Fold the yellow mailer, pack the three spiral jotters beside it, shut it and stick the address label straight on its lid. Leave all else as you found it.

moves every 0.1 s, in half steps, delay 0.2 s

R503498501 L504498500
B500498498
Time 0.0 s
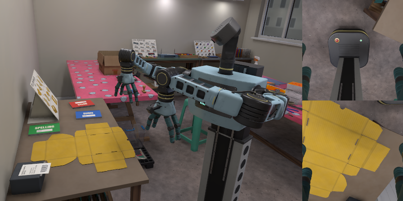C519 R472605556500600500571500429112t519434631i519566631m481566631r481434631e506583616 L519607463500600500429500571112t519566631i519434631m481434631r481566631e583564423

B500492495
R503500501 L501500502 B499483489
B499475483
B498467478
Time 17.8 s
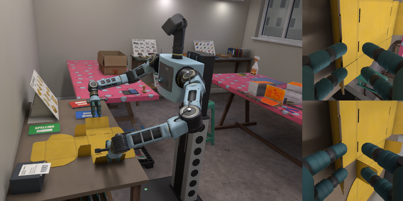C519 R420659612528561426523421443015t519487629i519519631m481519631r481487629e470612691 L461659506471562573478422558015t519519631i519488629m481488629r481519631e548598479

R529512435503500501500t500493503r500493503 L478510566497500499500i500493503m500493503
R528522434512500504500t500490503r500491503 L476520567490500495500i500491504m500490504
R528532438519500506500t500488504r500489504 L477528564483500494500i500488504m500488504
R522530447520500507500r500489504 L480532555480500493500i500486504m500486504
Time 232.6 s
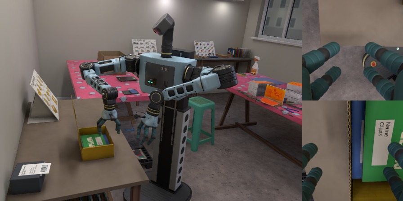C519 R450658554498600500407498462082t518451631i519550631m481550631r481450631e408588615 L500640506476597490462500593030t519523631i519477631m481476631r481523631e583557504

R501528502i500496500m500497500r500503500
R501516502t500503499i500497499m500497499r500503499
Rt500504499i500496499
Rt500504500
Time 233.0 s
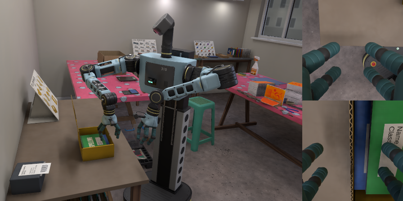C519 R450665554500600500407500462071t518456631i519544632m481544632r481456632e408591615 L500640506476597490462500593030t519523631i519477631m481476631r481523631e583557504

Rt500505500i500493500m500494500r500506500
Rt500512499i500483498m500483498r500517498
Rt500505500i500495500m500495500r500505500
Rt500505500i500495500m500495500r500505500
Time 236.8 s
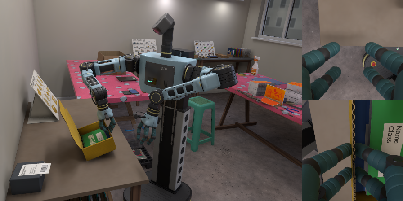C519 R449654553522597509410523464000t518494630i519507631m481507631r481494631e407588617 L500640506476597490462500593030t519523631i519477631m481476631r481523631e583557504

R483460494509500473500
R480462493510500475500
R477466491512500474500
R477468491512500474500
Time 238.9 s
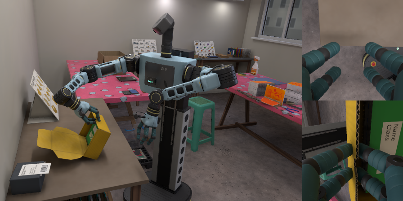C519 R435637548569566528438575475000t518494630i519507631m481507631r481494631e411590607 L500640506476597490462500593030t519523631i519477631m481476631r481523631e583557504

R544508520488500526500
R552514523487500528500e485486534
R557518525486502531500e487488533
R559524527486502531500e490490525
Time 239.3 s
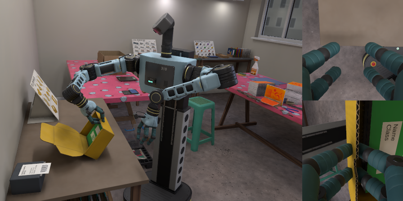C519 R441639550560576525429565472000t518494629i519507631m481507631r481494631e409589612 L500640506476597490462500593030t519523631i519477631m481476631r481523631e583557504

R559528527486500531500e494492517
R559532525487500533500
R556538524487500533500
R552540523486500531500
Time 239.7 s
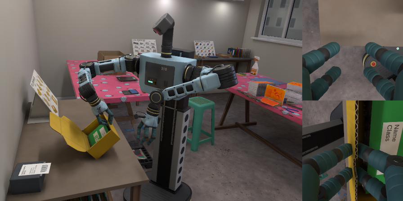C519 R451644554544588518418548467000t518494629i519507631m481507631r481494631e407587617 L500640506476597490462500593030t519523631i519477631m481476631r481523631e583557504

R544544520486500531500
R534544515486500531500
R521544509487500528500
R506544504488500526500
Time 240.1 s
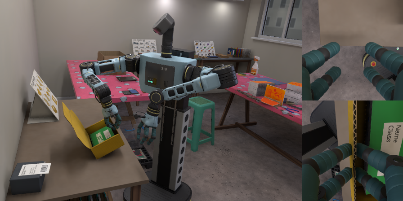C519 R459651557526596511411528465000t518494630i519507630m481507631r481494631e407587617 L500640506476597490462500593030t519523631i519477631m481476631r481523631e583557504

R490542497488500524500
R477540491490500523500
R468534489492500518500
R463528488493500515500
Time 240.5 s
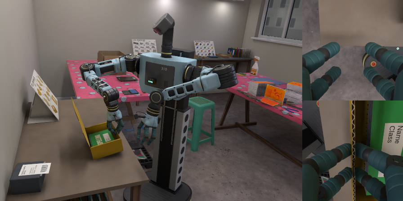C519 R459659557511599505408512463000t518494630i519507630m481507630r481494631e408589615 L500640506476597490462500593030t519523631i519477631m481476631r481523631e583557504

R465520488494500511500
R470514490495500508500
R478508493
R486504497499500503500t500511495i500479488m500479487r500520489
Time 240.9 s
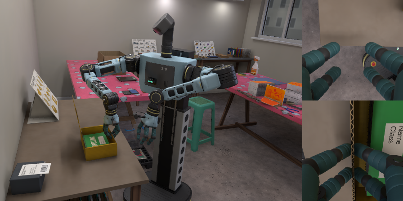C519 R453664555502600501407502463000t518494630i519507630m481507630r481494631e408590614 L500640506476597490462500593030t519523631i519477631m481476631r481523631e583557504

Rt500504499i500493497m500492497r500507497
R498500501t500499500i500501500m500501500r500499500
Rt500497500i500503500m500503500r500497500
Rt500496500i500505500m500505500r500496500
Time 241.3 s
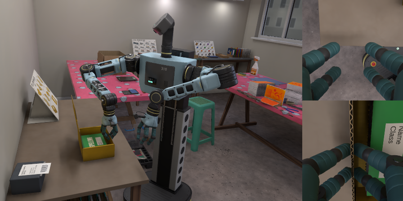C519 R450665554500600500407501463000t518493630i519507630m481507631r481493631e408591614 L500640506476597490462500593030t519523631i519477631m481476631r481523631e583557504

Rt500487500i500513500m500513500r500486499
hold
Rt500492500m500509500r500490499
Ri500504500r500496500
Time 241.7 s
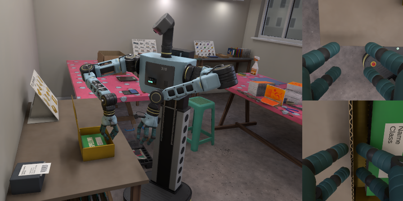C519 R450665554500600500407501463014t518484631i519515631m481515631r481485631e408591614 L500640506476597490462500593030t519523631i519477631m481476631r481523631e583557504

hold
R501496502t500496500i500504500m500504500r500496500
R501484502m500504500r500496500
R501468504t500493500i500507500m500506500r500494500
R503444503t500494500i500506500m500506500r500494500e494470500
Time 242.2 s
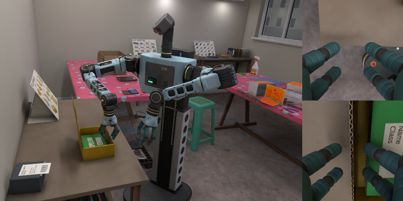C519 R450665554500600500407501463026t518479631i519521631m481522631r481478631e408591615 L500640506476597490462500593030t519523631i519477631m481476631r481523631e583557504

R504426505t500494500i500506500m500506500r500494500e493466503
R502424506t500494500i500507500m500507500r500493500e493468505
R502432506t500494500i500506500m500506500r500494500e495474504
R501448504t500493500i500508500m500508500r500493500
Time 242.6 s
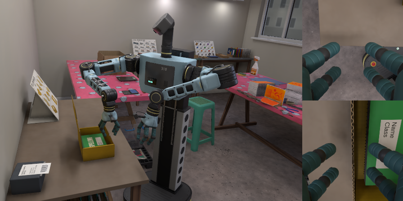C519 R451657554500600500407500463040t518471631i519528631m481528631r481472631e407587615 L500640506476597490462500593030t519523631i519477631m481476631r481523631e583557504

R501462504
Rm500504500
R501488502
R501496502
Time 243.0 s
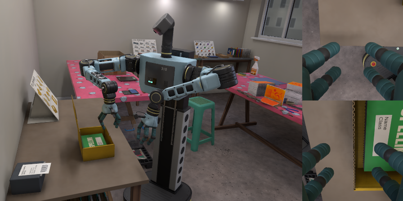C519 R451648555500600500407500463055t518464631i519535631m481535631r481465631e406583616 L500640506476597490462500593030t519523631i519477631m481476631r481523631e583557504

hold
hold
B500501497
B500504488
B500509475
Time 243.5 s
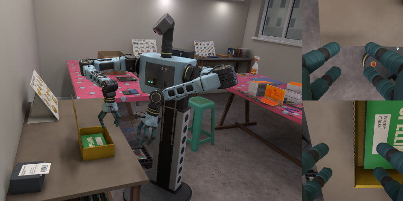C519 R451646555500600500407500463058t518463631i519537631m481537631r481464631e406582616 L500640506476597490462500593030t519523631i519477631m481476631r481523631e583557504

B501514461
B502517449
B502520440
B502523433
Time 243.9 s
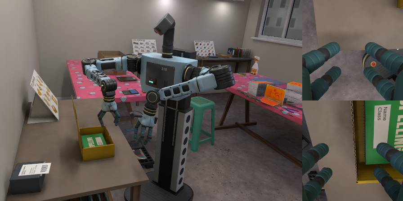C519 R449646559501600500405501470058t518463631i519537631m481537631r481464631e410582623 L495640506476597492469500595030t519523631i519477631m481476631r481523631e578557499

B502525428
B502526426
B502525426
B502524429
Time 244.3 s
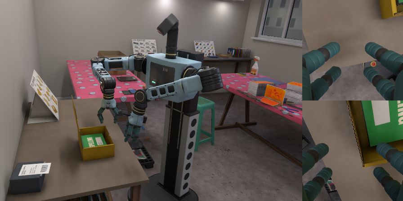C519 R447646570501600500401501489058t518463631i519537631m481537631r481464631e421582641 L481640509474597497488500599030t519523631i519477631m481476631r481523631e561557486

B502522434
B502520442
B501516453
B501512465
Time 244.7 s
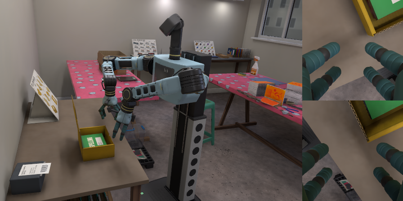C519 R447646582501600500401501511058t518463631i519537631m481537631r481464631e437582657 L468640516474597503510500600030t519523631i519477631m481476631r481523631e541557475

B501508477
hold
hold
hold
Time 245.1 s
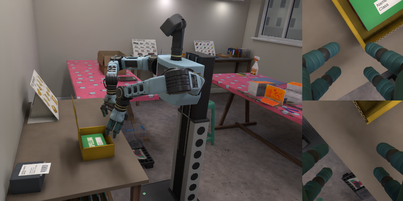C519 R448646588500600500402500522058t518463631i519537631m481537631r481464631e446582664 L461640520475597506521500598030t519523631i519477631m481476631r481523631e529557472

hold
hold
hold
R481468501491516488500t500496500i500504500m500504500r500495500 L488462492519490493500t500503500i500497500m500498500r500503500
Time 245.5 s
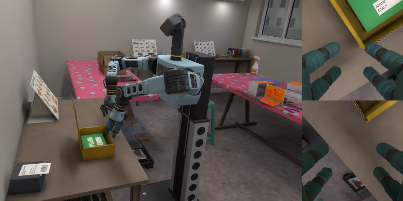C519 R448646588501600500402501522058t518463631i519537631m481537631r481464631e446582664 L461640520475597506521500598030t519523631i519477631m481476631r481523631e529557472

R460436500484530476500t500494500i500506500m500506500r500494500 L477424483538478488500t500506500i500495500m500495500r500505500
R444414498479542467500t500492500i500508500m500508500r500492500 L462396478552472485500r500505500
R438410496478546464500t500496500i500505500m500505500r500495500 L456392474557470482500t500505500i500495500m500495500r500505500
R435412493476546464500t500493500i500507500m500508500r500492500 L446396471559468482500t500504500i500496500m500495500r500505500
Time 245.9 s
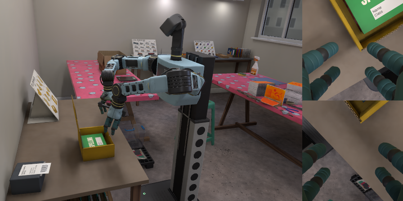C519 R444640588508599494406510532065t518459631i519541631m481540631r481460631e447581666 L458633518478596516513487598037t519526631i519474631m481474631r481526631e531557471

R432418490476546464500 L437404470561468481500t500505500i500494500m500494500r500506500
R430422486476546464500 L426416468559468482500t500505500r500505500
R430426480476548464500m500502500r500498500 L416428466559468482500t500505500i500494500m500495500r500505500
R430432473476548464500 L405446465559468482500t500504500i500495500m500495500r500505500
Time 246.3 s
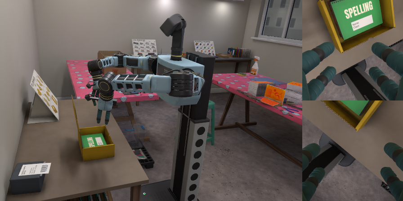C519 R433626586525594477422534552079t518452631i519547631m481548631r481452631e448579670 L449616514483588544492455589047t519532631i519469631m481468631r481532631e533560470

R428440468476548464500e487498471 L399464466556470483500t500505500i500494500m500494500r500506500
R424450463476546464500e483498461 L402482469541478489500t500504500r500505500
R418458459476546464500 L411494474523486493500t500505500i500495500m500495500r500505500e403526571
R414468454479544467500 L431500481t500505500i500495500m500495500r500505500
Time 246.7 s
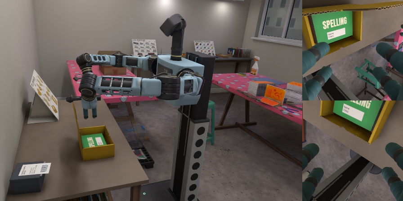C519 R421614581535583456448556564081t518451631i519548631m481549631r481451631e447579668 L433607508482572567472431566058t519537631i519463631m481463631r481537631e522564474

R412478450481538473500 L450502487t500505500i500494500m500494500r500505500
R417486450487526482500 L474502493501498502500t500505500i500495500m500495500r500505500
R426490453 L490502497t500505500i500494500m500494500r500506500
R444494459 Lt500504500r500505500
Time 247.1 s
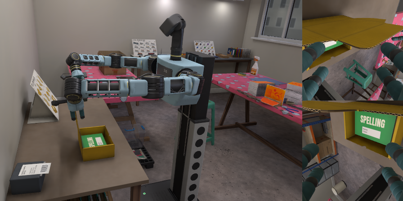C519 R406609573537569438476571566081t518451631i519548631m481549631r481451631e444579659 L421606505481567572468427560070t519543631i519457631m481457631r481542631e507568485

R461498470
R478498483
hold
hold
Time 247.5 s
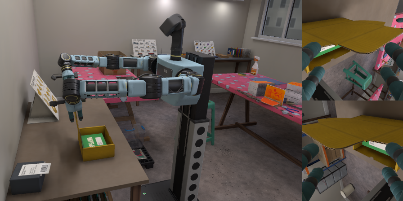C519 R396608567537567435481574565081t518451631i519548631m481549631r481451631e442578643 L420607504480567572468426560078t519547631i519453631m481453631r481547631e505569487

hold
hold
R504500500
hold
hold
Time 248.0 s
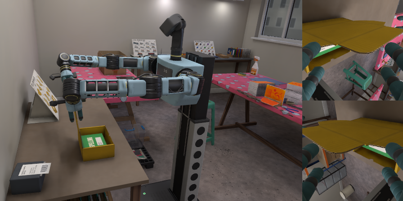C519 R395608566536567435480573565081t518451631i519548631m481549631r481451631e442577640 L420607504480567572468426560079t519547631i519453631m481453631r481548631e505569487

R507500502 L506498504
hold
hold
hold
L505500502
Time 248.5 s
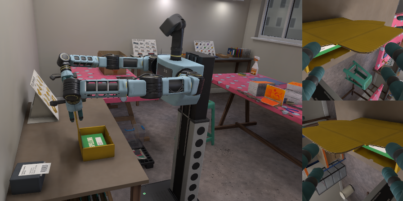C519 R395608566536567435480573565081t518451631i519548631m481549631r481451631e442577640 L420607505480567572468427560079t519547631i519453631m481453631r481548631e505569487

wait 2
R514520482 L500522523t500502500i500498500m500498500r500501500
R526542462500502500500 L496546545
R536558448 L491564561499498498500
R538558447500498504500 L492564563497502503500r500501500
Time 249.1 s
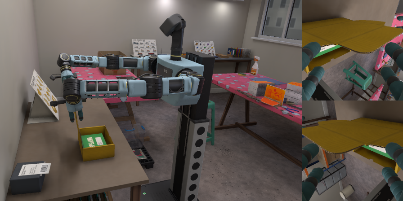C519 R396609565536567435480573565081t518451631i519548631m481549631r481451631e442578640 L420608505480567572468426560079t519548631i519452631m481452631r481548631e505569486

R543538467489482528500 L509544552488518526500
R552516491480464555500e503516563 L530518540478536553500
R567502517475456574500e512510609 L560504533467544570500
R578500530478458577500 L577498533461542573500
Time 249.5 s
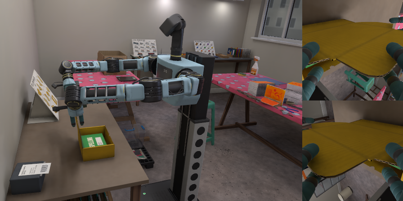C519 R401618557535568436476573564081t518451631i519548631m481549631r481451631e442583641 L418618515480568571472427562082t519549631i519451631m481451631r481548631e506572485

R569504529487460567500 L571500529460538558500
R548508520499464554500 L548504520462536540500
R528510511513466544500t499499501 L526508512460534524500t499500500
R517512504523468538500 L515512507457532512500m500500499
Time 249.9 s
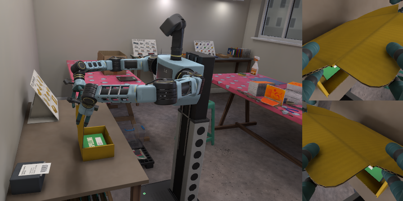C519 R412619560521572434434560545081t519452631i519548631m481548631r481451631e445584659 L428619520469572562515439578082t519549631i519451631m481451631r481549631e521569474

R516514502531472535500m500502499 L514512508455528504500e476458522
R516514502536476531500 L514514508452524499500t499501500e469460527
R510518503537484524500 L510516503456516491500e462462534
R501522502538492515500 L503520497462506485500m500497500
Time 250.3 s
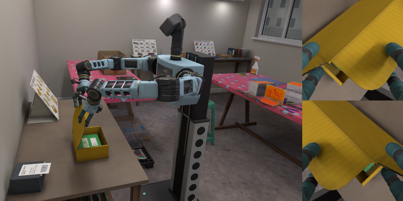C519 R415622561514582445415538536080t519452632i519548631m481547631r481451631e445582659 L432622522471582549535461585082t519548631i519451631m481452631r481549631e521565474

R492526501541502506500t499498499m500504499 L493524492469496475500
R484528498544512498500m500505499 L487526488471488468500
R477528496545516494500m500504500 L480526486474482465500m500499500
R475526497541518495500m500501500r500504500 L480526486475480467500t500497501r500497500
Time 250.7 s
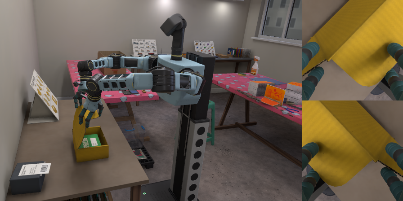C519 R416625562508593464410522537082t519450631i519548631m481548631r481448631e443578652 L433625522480593531538478590084t518551631i519451631m481451631r481551631e515559480

R480524497536522499500t499503501m500499501 L482524487477478474500t500495501i500504500m500505501r500496501
R485524499531526503500r500501500 L489522489478476481500t501491501i500509501m500511501r500491501
R490516502t499505501 L495516491483480489500t500488500i500514500m500516500r500487500
R496502501510512503500m500499500 L499504496t500499500i500497499m500497499r500502499
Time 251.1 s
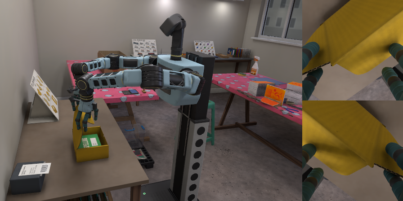C519 R412630562509599486415515551085t518447630i519548631m481551630r481451631e442576638 L430630519497599517524485596085t518552631i519451631m481451631r481549631e504560490

R502468506499508498500t500504500 L505470496502492499500t500501500m500492499r500506499
R505432509493510494500 L511434496511492500500i500491499
R504406509489510489500t501502500e500460511 L511406494515488499500t501501500i500494499
R498398505489512487500e502460499 L504398494516488498500i500496500m500498500e511472500
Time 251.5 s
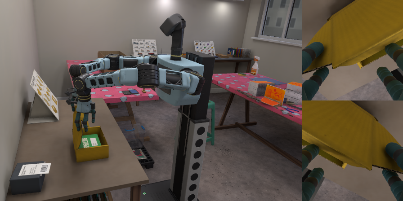C519 R410630562508599493420510559081t517451631i519549631m481549631r481451631e442575634 L429630518501599510515490598078t518549631i519454631m481456631r481544631e502559493

R473410495489512487500t501500500 L477410485518488497500i500499500
R449432483489512487500t501499500 L452434475518488497500i500502500
R435470476491510486500t500498500 L437470470516490498500
R437502475491510488500 L438502472513490499500
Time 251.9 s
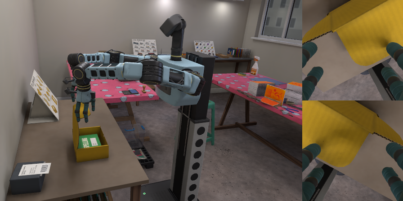C519 R409614563513598486425519564080t518453631i519549631m481549631r481451631e442569635 L429614516500598519509481598085t519549631i519448631m481451631r481549631e504555492

R452520482t500499500 L451520478509492501500t499500500
R470522490495506498500 L472522487507494502500i500501501
R486516497 L490516495
hold
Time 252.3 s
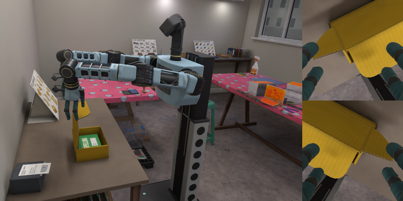C519 R398612559520596480431528566082t518451631i519549631m481549631r481451631e446568620 L418612511500596528502472596083t519549631i519450630m481451631r481549631e495562504

L505504502
hold
hold
hold
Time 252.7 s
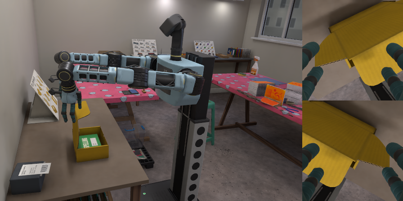C519 R396614558520596478432529567082t519451631i519549631m481549631r481451631e448569615 L416614511499595530501470595082t518549631i519451631m481451631r481549631e491567511

hold
hold
R508498505
hold
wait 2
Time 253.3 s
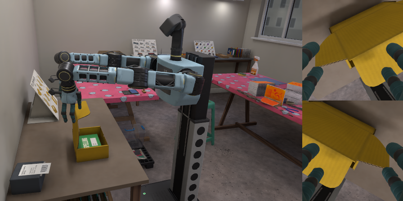C519 R396614558520596478432529567082t519451631i519549631m481549631r481451631e448569615 L415614510499596529501471596082t518549631i519451631m481451631r481549631e491567511

hold
R507500502497500508500 L506502500497500508500
R508502503495500515500 L511502500495500515500
R510502505491500521500 L514502503491502523500
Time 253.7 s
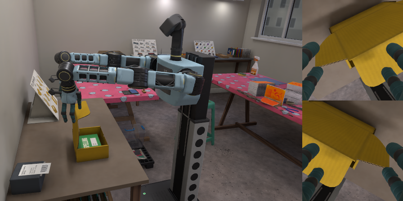C519 R396614558520596478432529567082t519451631i519549631m481549631r481451631e447569616 L415614510499596529501471596082t518549631i519451631m481451631r481549631e491567511

R513502506490500523500 L517500504490502525500
R512508504489500521500 L512508504491500523500
R505524502 L505522502497500514500
R500534500 L500534500
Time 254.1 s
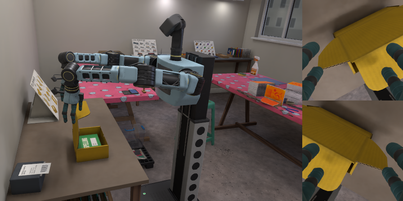C519 R397614558509596475429524566082t519451631i519549631m481549631r481451631e443570629 L416615510490596525505476597082t518549631i519451631m481451631r481549631e499560497

R497540499 L497540499
R500538500e501510497 L499536498
R503532501 L503532501
R506526504 L508526503
